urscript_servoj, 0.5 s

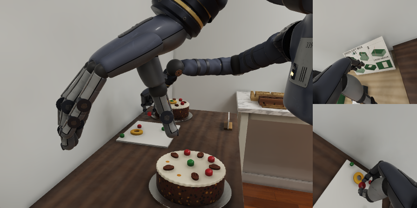R joints 47 61 -54 102 43 -65 50, 577 -345 125, 0 0 -100, 99 -15 0, 6, tips 15 31 125, 15 60 126, 6 44 67, -10 41 59, -22 40 54. L joints 66 86 -47 123 70 -85 53, 457 405 330, 0 0 -100, -95 -31 0, 96, tips 15 12 123, 21 -106 124, 4 -106 125, -13 -107 122, -28 -104 102. Torso joints 792. Base. Camera 371 680 440, 16 -95 -26, -98 -17 1
servoj([0.8217, 1.0653, -0.9511, 1.7882, 0.7468, -1.1301, 0.8688]) # right
rq_move(239) # right
set_thumb([0.015, 0.031, 0.125]) # right
set_index([0.015, 0.060, 0.126]) # right
set_middle([0.006, 0.044, 0.067]) # right
set_ring([-0.010, 0.041, 0.059]) # right
set_little([-0.022, 0.040, 0.054]) # right
servoj([1.1549, 1.5071, -0.8140, 2.1547, 1.2167, -1.4814, 0.9208]) # left
rq_move(0) # left
set_thumb([0.015, 0.012, 0.123]) # left
set_index([0.021, -0.106, 0.124]) # left
set_middle([0.004, -0.106, 0.125]) # left
set_ring([-0.013, -0.107, 0.122]) # left
set_little([-0.028, -0.104, 0.102]) # left
set_torso([0.792])
set_base([0.000, 0.000, 0.0000])

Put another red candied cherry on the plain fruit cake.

servoj([0.8300, 0.9183, -0.9969, 2.0348, 0.6158, -1.3608, 1.0249]) # right
rq_move(255) # right
set_thumb([0.016, 0.040, 0.123]) # right
set_index([0.017, 0.052, 0.124]) # right
set_middle([0.006, 0.043, 0.068]) # right
set_little([-0.021, 0.039, 0.055]) # right
servoj([1.1539, 1.5085, -0.8146, 2.1556, 1.2163, -1.4789, 0.9215]) # left
